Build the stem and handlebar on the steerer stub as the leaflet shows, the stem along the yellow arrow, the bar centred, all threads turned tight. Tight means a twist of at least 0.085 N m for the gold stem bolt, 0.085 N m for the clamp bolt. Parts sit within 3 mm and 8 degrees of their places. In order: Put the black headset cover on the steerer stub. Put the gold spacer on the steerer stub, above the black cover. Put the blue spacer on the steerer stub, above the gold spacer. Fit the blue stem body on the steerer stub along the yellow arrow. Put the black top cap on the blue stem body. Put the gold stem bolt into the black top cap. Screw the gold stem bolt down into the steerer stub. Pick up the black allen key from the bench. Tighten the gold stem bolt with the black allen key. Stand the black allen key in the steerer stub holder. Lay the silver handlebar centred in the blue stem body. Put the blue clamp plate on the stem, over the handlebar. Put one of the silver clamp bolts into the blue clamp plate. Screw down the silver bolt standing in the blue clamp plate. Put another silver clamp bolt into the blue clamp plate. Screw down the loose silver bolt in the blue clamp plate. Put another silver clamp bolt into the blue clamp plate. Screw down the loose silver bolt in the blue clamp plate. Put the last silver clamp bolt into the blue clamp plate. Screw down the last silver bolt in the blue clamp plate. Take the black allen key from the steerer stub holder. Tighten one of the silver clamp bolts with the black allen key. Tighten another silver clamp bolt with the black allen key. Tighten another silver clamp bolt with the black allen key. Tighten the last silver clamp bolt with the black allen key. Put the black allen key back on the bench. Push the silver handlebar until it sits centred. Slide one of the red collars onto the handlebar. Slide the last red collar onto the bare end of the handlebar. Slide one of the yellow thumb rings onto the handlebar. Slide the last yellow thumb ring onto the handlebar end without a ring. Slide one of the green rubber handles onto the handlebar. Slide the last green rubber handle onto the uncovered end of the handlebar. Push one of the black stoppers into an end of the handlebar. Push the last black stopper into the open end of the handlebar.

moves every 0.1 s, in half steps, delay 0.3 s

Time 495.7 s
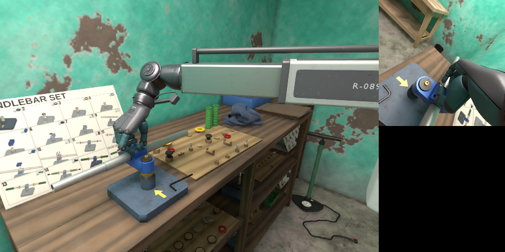C521 R462575391501600499445500417000t517534604i519562604m507536586r492531578l482532571e497522408

hold
Ri500496499
Rt500497499i501496499
Rt500497499i501496499
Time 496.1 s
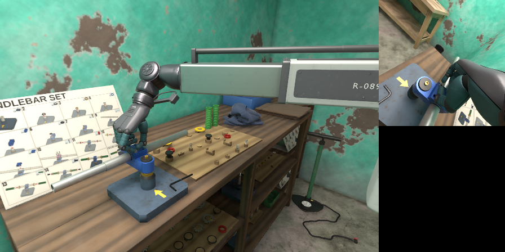C521 R462574391501600499445500417000t517537604i519559604m507536586r492531578l482532571e497522408

Ri501496499
Rt500502499i500499499m500500499l501500499
Rt500506498i500497498m500499496r500499496l501499496
Rm500498496l502499496
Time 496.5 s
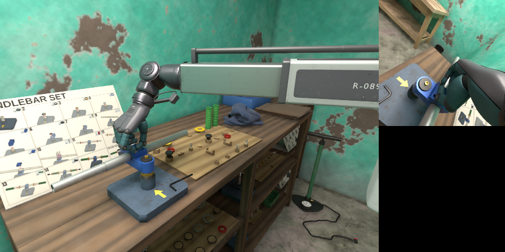C521 R462574391501600499445500417000t517535604i520555603m507536586r492531578l482532571e497522408

R501500504500508500500t501505498i501496498m500498496r500499496l502499496
R501500504500546500500m500498496r500499496l502500496
R503502503501586501500m500498496r500499496l501499496
R504502502501606501500t500504498m500499496r500499496l501499496
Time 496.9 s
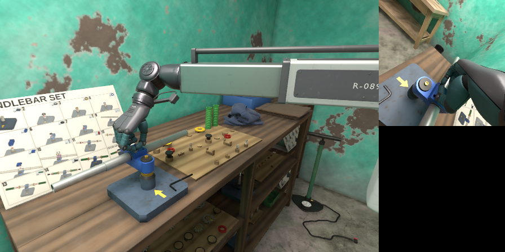C521 R462574391501600499444500417000t517538603i519555603m507534583r492530575l483531567e498522408

R504502502500610500500m500499496r500499496l501499496
R504502502500610500500m500499496r500499496
R503502500503610500500m500499496r500499496l500500497
R503502500503610500500m500499496r500499496
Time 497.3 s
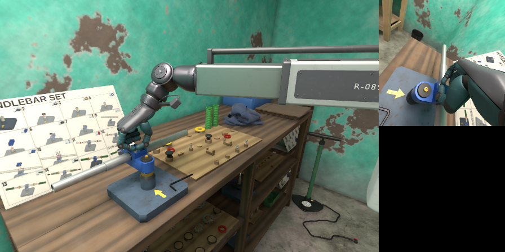C521 R463574392502600499405501468000t518538603i520555603m507532578r492529571l484530562e512522395

R501502499503610500500
R501502499503610500500m500500497r500500497l500501499
R500502497503610500500
R499502499503610500500
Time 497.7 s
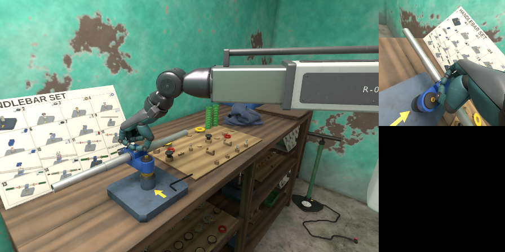C521 R463575392502600498408503539000t517538604i520555603m507531574r492528567l483530558e514522380

R499502499503610497500m500501498r499501498
R497502500502610496500
R497502500500610497500
R499502501501610499500
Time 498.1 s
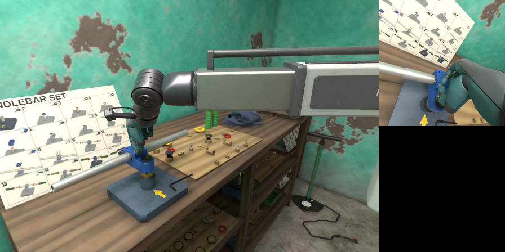C521 R464575391500600498477502597000t517538604i520555603m507532571r492528565l483531557e496522363

R499502501500602497500t501503498i500497498
R497502503500564497500t500501499i500499499r500500499
R498502504500524497500t500499500i500501500r500499500
Rr500499500
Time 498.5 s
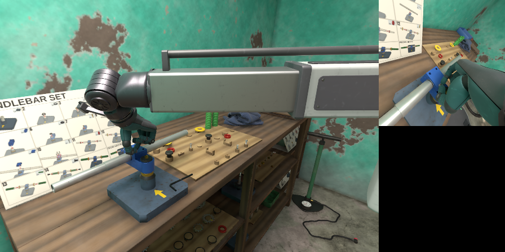C521 R464575391500600499556501583000t517538604i520555603m507532569r492529564l483531557e474522365

Rt500498500r500501500
R500500503i500502501r500501500
Rt500496501i500503501
Rt500496501i499504501r500500499
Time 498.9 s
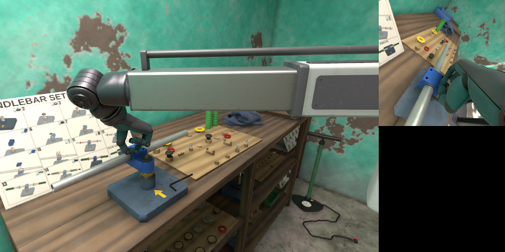C521 R464575391501600500571500570000t516538603i520556603m507532569r492528565l483531557e471522366

Rt500498500i499504501m500501506r500500503l500500502
Rt501500500m500502509l500500508
R501500501500492500500m500502509r499502509l500500506
R503500503500454500500m500502507l500501509
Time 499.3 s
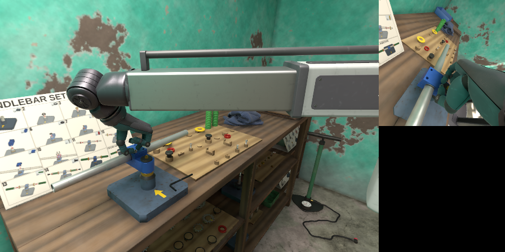C521 R463575391501600499571500570000t516533604i519559604m507532570r492529565l483531557e471523367

R504500504499412501500m499502505r499501506l500501506
R504498504499394501500r500501503l500501504
R503498503500390500500m500501503r500501503l500501502
R501498504500390500500m500501503l500501502
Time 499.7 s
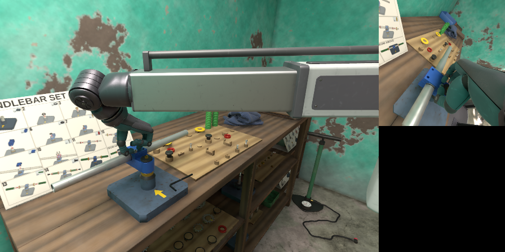C521 R464575391501600499552500585000t517534604i519561604m507535580r491531574l482531566e480523363

R501498507500390503500r500500501l500501502
R500500506498388504500m500501502l500500502
R500500506497390503500m500500502
R500498506497390503500
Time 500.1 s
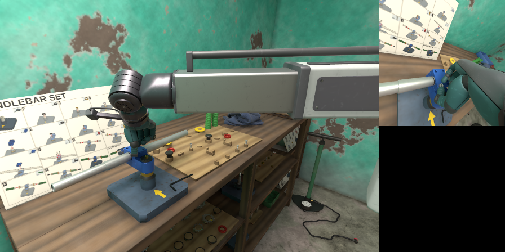C521 R464575392503600499472502596000t517534604i519561605m506536584r491532578l482532569e501522365

R498498507498390504500
R496498507498390504500m500500501
R496498507497390503500
R494498505496390501500
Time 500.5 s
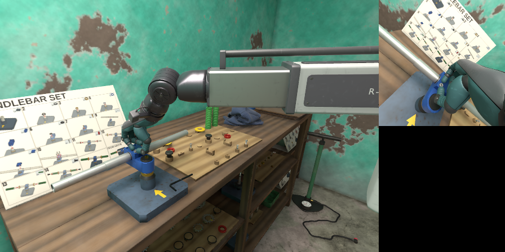C521 R464575392503600499410503543000t517534604i519561604m506536586r491531578l482532570e514522381

R494498503496390501500
R494498500496390501500
R494496500496396501500
R496496501496436501500
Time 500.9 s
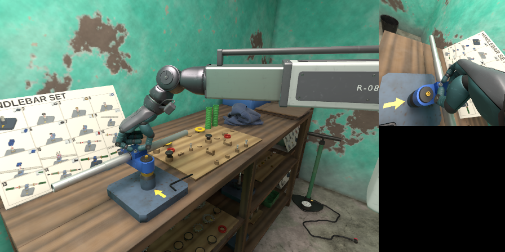C521 R463575392502600501404502472000t517534604i519561604m506536587r491531578l482532570e511522395

R500498503497478500500
hold
hold
R503500500499500499500
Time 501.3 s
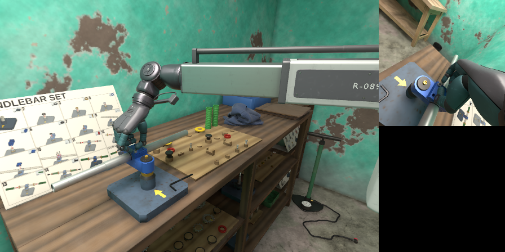C521 R461575392500600500444500417000t517534604i519561604m506536587r491531578l482532570e497522408

R506500497t500502500i500498500
R504498499t500505500i500495499
hold
Ri500495499
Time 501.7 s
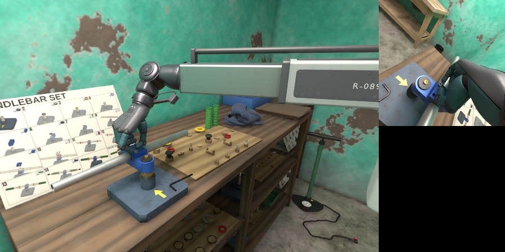C521 R462575392501600499445500417000t517534604i519561605m506536587r491531578l482532570e497522408

Rt500498500i501495499
Rt500500499i500498499m500500499r500500499
R501500501500508500500t501502498i501498498m500498496r500499496l501500497
R501502504500546500500t501506497i501496497l501499496
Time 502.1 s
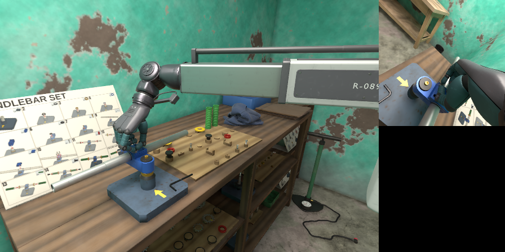C521 R462574391501600499445500417000t517538604i519556604m506536587r491531578l482532570e497522408

R504500504500588500500t501505498m500498496r500499496
R506500503500606500500m500498496r500499496l501499496
R504502502500610500500m500498496r500499496l501500496
R504502502501610501500m500499496r500499496
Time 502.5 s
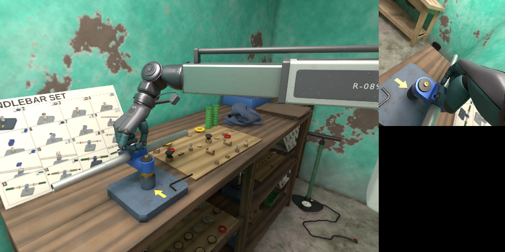C521 R462575392502600499426500432000t518538604i520555603m506535583r492531575l483531567e505522403

R503502500503610500500m500499496r500499496l501500496
R504502499503610500500m500499496r500499496l501500496
R501502499503610500500m500499496r500499496
R501502499503610500500m500499496r500499496l500500497
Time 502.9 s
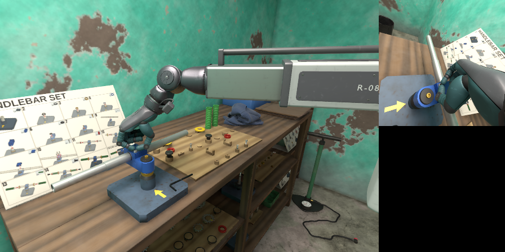C521 R463575392502600498400502509000t518538604i520555603m507533579r492529571l483531562e514522385

R501502499503610500500m500500496r500500496
R499502499501610499500
R499502499503610497500
R497502500503610497500m500501498r500500497
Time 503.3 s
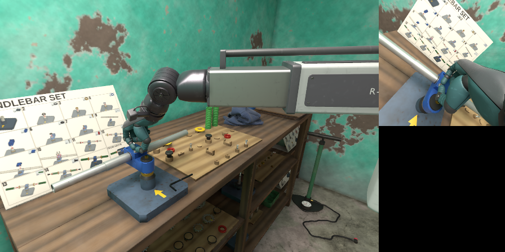C521 R464575392501600498440503580000t517538604i520555603m507532574r492528567l483531558e506522368

R497502500501610499500
R497502500500610497500
R496502501500604497500t501503498i501496498
R497502503500564497500t500501499i500499499r500501500
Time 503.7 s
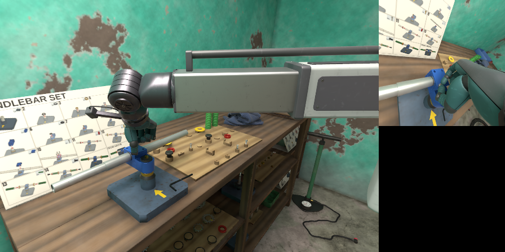C521 R464575391500600499519501598000t517538604i520555603m507532571r492528565l483531557e485522362

R498500504500522497500t500499500i500501500m500500501r500500501
hold
Rt500498500i500501500
R501500501499500499500i500501500
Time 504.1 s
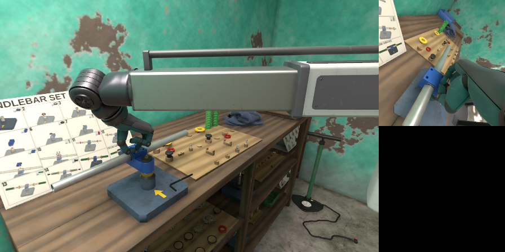C521 R464575391501600499570500571000t517538604i520555603m507533570r492529565l483531557e471522366

Rt500496501i499503501m500500501
Ri499505501m500501507r500500503l500499505
Rt501498500i499505501m500502511r499502506l500500509
Rr499502507l500500506
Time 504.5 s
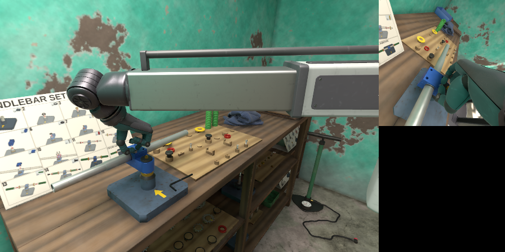C521 R464575391502600499571500570000t517536604i520556603m507533571r492528566l483531557e471523367

R500500503500492500500m500503505r499501506l499502506
R501500504499454501500m500501503r500501503l500502506
R504500504499412501500m500501503r500501503
R504498504499394501500r500501503l500501504
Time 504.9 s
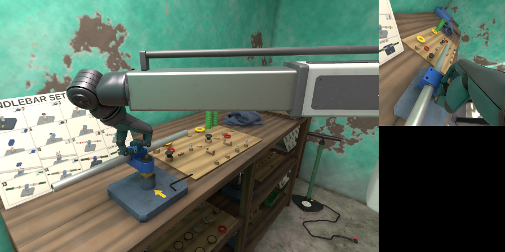C521 R464575391502600499570500571000t517534604i519562604m507534581r492530572l483530564e471523366

R503498503500390503500m499501503
R501500504500390503500
R503500506500390503500
R500498506500390503500m500500501l500500501
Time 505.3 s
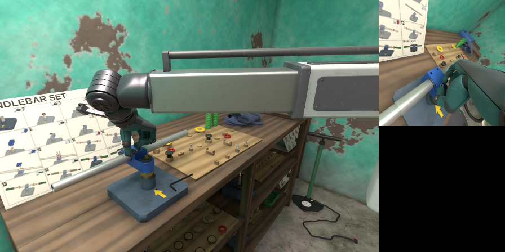C521 R464575391502600498514502599000t518534604i519562604m507536584r492531577l482532569e491522363

R500498506500390503500
R498498507498390504500
R498498507497390503500
R497498506497390503500
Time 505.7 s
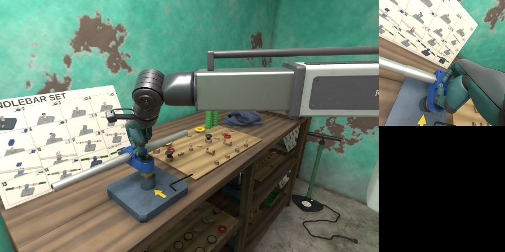C521 R464575392503600499436503576000t518534604i519562604m506536586r491531578l482532570e510522372

R496498507496390504500
R494498505496390504500
R494498503496390501500
R494498500496390501500
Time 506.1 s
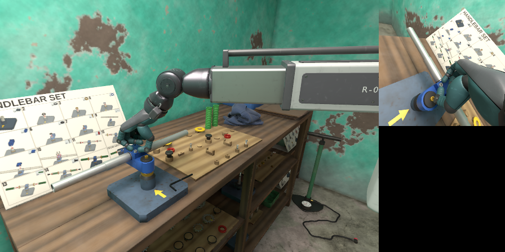C521 R463575392503600500400503503000t518534604i519562604m506536587r491531578l482532570e513522391

R494498500496396501500
R496498501496436501500
R498498504497478500500
hold
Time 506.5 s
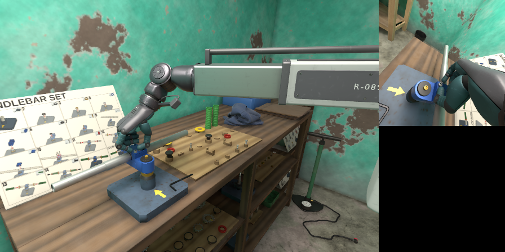C521 R462575392501600500430501429000t518534604i519562604m506536587r491531578l482532570e499523406

R501498501
hold
hold
R503498500
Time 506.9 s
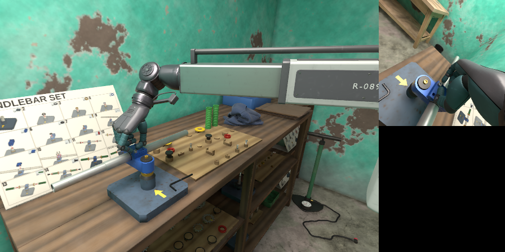C521 R461575392501600499444500417000t518534604i519562604m506536587r491531578l482532570e497523408

R506498497t500502500i500499500
Rt500505500i501496499
R503500500
Ri500496499
Rt500498500i500496499
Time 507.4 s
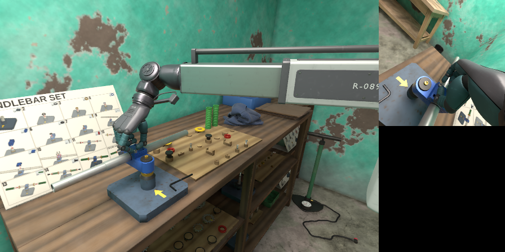C521 R462575391501600499444499417000t518535604i519561604m506536586r491531578l482532570e497522408

Ri500496500
Ri501496499
Rt500502499i500499499
R501498504500506500500t500505498i500498498m500499497r500499497l501500498
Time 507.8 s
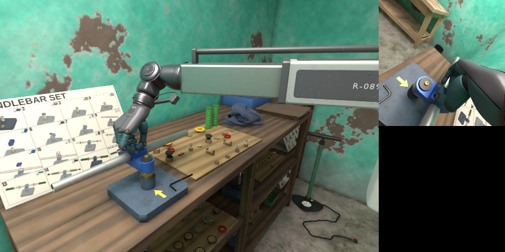C521 R462575391501600499444499417000t518536604i519556603m506536586r491531578l482532570e497523408

R503500506500540500500t500506498i500497498m500498496r500499496l502499496
R503500503500580500500m500498496r500499496
R504500502500596500500i501496498m500498496r500499496l502499496
R504500502500600500500t501504498m500498496r500499496l501499496
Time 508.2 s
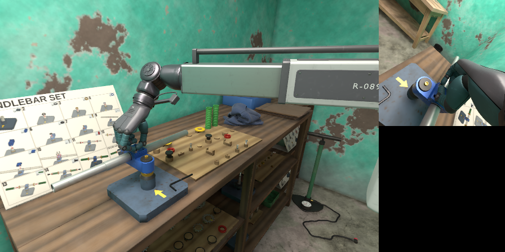C521 R462575392501600499434500425000t517538603i520555602m506535584r492531576l482532568e500522406

R504500502501600499500m500499496r500499496
R503502500503600500500i501495497m501499496r500499496l501500496
R503502500501600501500m501499496r500499496
R501502499501598501500m500499496r500499496l501500497
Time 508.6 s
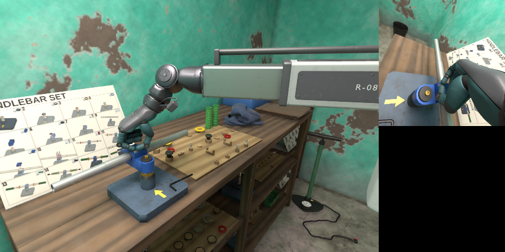C521 R463575392502600498401502489000t517538604i520555603m506533580r492529572l483530563e513522392

R501502499503598500500m500499496r500499496l500500497
R501502499503600500500
R499502499501600499500m500500497r500500496
R499500499501600499500
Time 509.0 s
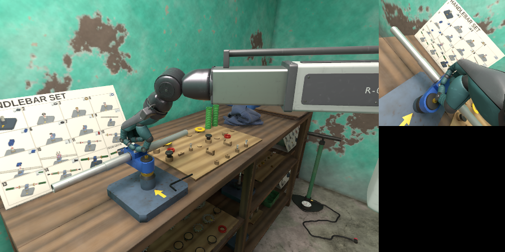C521 R464575392502600498420502560000t517538604i520555603m507532575r492528568l484530559e512522375

R499500499503600497500
R497500500503594497500m500501498r500501498l501501500
R499500501501560499500
hold
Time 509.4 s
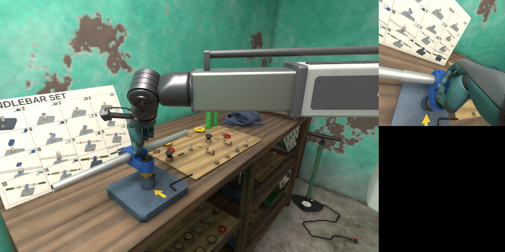C521 R464575391501600498484502599000t517538604i520555603m507532572r492528565l483530557e497522363

hold
hold
Rt501502499i500498499
Rt499500500i500500499r500499500
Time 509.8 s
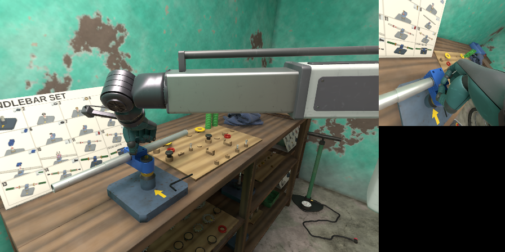C521 R464575391501600499510501600000t517538604i520555603m507533570r492529565l483531557e490522362

Rt500499500i500501500r500499500
Rr500500499
Rt501498501i500502501r500501500
R500500503
Rt500494501i499504501
Rt500495501r500500499
Rt500498499i499504501m500500505r499500503l500499503
Rt500501499m500501510r499501505l499500504
R500500503500478500500t501502499m500502510r499501505l499500509
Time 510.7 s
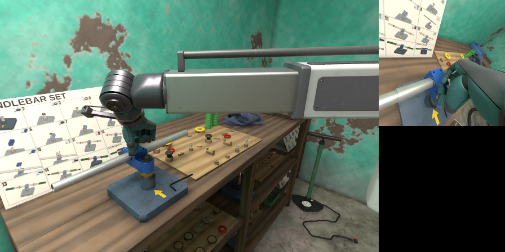C521 R464575391501600499510501600000t517534605i519558604m507533570r493529566l484531557e489522362

R501500504500438500500m500501505l500501508
R503500506499410501500m500501503r500501503l500500504
R503498506499400501500m499501503r500501503l500501502
R500498506499400501500r500501503l500501502
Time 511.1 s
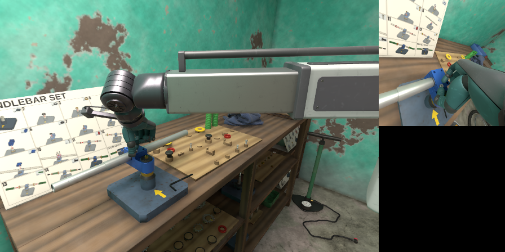C521 R463575391502600499496501600000t517534604i519561604m507534580r492530571l482531563e495522363

R498500504499400501500m500501503r499501503l500501502
R500500506498400504500m500501503r499501503l500501502
R498498507497400503500m500501503r500500502l500501502
R498498507497402503500m500501503
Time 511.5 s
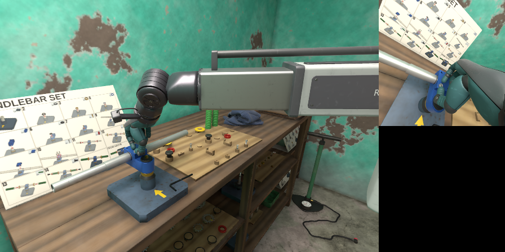C521 R463575392503600499430503571000t518534604i519561605m506535583r492531575l482532566e510522373

R497498506497402503500r500500501l500500502
R496498504497400503500l500500503
R494498503496398501500
R494498503496400501500l500500501
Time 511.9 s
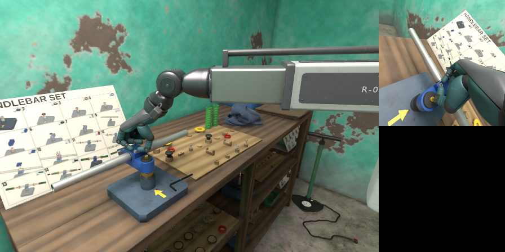C521 R463575392502600500400502504000t518534604i519561605m506536586r491531577l482533568e513522390

R496498501496400501500
R497498500497422500500
R497498503497462500500
hold
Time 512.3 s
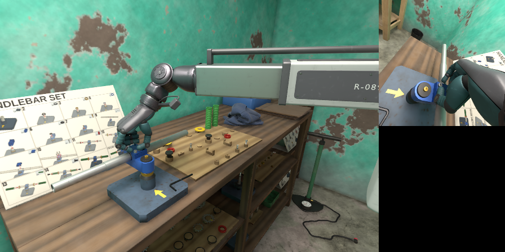C521 R462575392501600500425501434000t518534604i519561605m507536587r491532579l482532570e501522406

hold
hold
R506500500
R509500497t500502500i500498500
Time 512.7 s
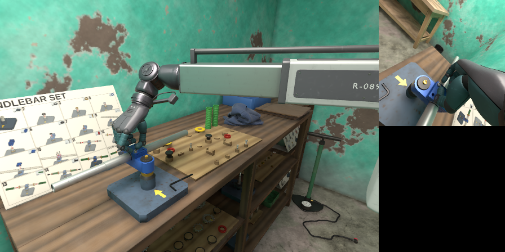C521 R461575392500600499445499417000t518534604i519561605m507536587r491532579l482532570e497522408

Rt500505500i500495499
hold
Ri501495499
Rt500498500i501495499
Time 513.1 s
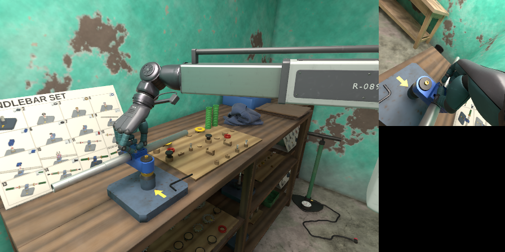C521 R462575391501600499445499417000t518536604i519560604m507536587r491532579l482532570e498523408

Rt500499499i500499499
Rt500502498i500498498m500499497r500499497l501499498
Rt501505497i501496497m500498496r500499496l502499496
R501500501500508500500m500498496r500499496
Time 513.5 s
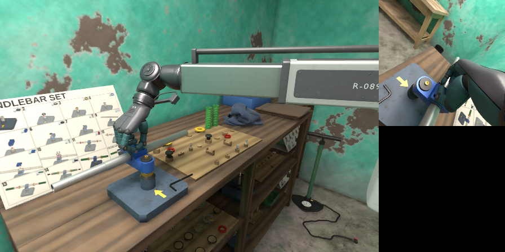C521 R462575391501600499445499417000t518536604i520555603m507536587r491532579l482532570e497522408

R501500501501542499500m500498496r500499496l502499496
R503500503501578499500t500504498m500498496r500499496l501499496
R503500503500596500500m500499496r500499496
R504500502500600500500m500499496r500499496l501499496
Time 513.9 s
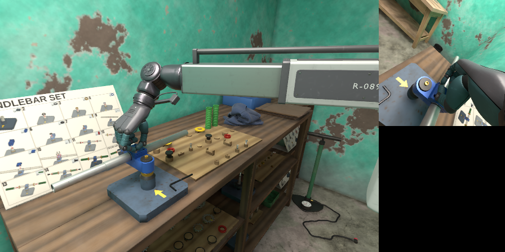C521 R462575392501600499434500425000t518538604i520555603m507534582r491530575l483531566e500522406

R504500502501600501500m500499496r500499496l501500496
R504500502501600501500m500499496r500499496
R504500499501600501500m500499496r500499496
R501500499503600500500m500499496r500500496l500501498
